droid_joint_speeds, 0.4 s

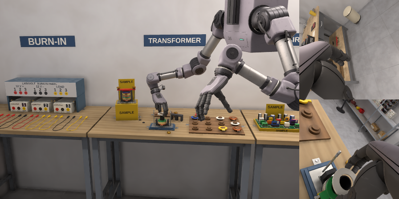R joints 10 32 66 64 -98 -118, 346 -446 93, -2 -1 -100, -25 97 0, 54, tips 15 11 125, 23 80 126, 5 79 125, -12 41 61, -27 39 55. L joints -10 35 139 14 -100 15, 361 395 351, -16 28 -95, -99 -2 16, 96, tips 15 12 123, 26 -105 124, 5 -106 125, -16 -106 122, -40 -102 103. Torso joints 718. Base. Camera 806 1359 686, -20 -95 -26, -98 21 -2

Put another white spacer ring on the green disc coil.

[0.07, -0.06, -0.12, -0.12, -0.02, -0.02, 0.60, 0.000, 0.000, 0.000, 0.000, 0.000, 0.000, 0.000, 0.000, 0.000, 0.000, 0.000, 0.000, 0.000, 0.000, 0.000, 0.00, 0.00, 0.00, 0.00, 0.00, 0.00, 0.00, 0.000, 0.000, 0.000, 0.000, 0.000, 0.000, 0.000, 0.000, 0.000, 0.000, 0.000, 0.000, 0.000, 0.000, 0.000, 0.000, 0.000, 0.000, 0.000]
